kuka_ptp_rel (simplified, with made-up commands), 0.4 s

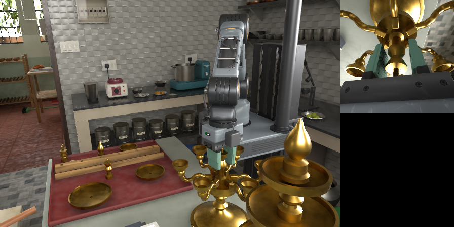R joints -52 35 86 0 59 131, 378 407 191, 0 0 -100, -98 -18 0, 38. Torso joints 569. Base. Camera 727 946 528, -34 -89 -31, -93 37 -3

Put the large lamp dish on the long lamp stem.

PTP_REL {A1 1.24, A2 -6.39, A3 -1.10, A4 -0.72, A5 7.49, A6 -7.10}
GRIP(20.4)
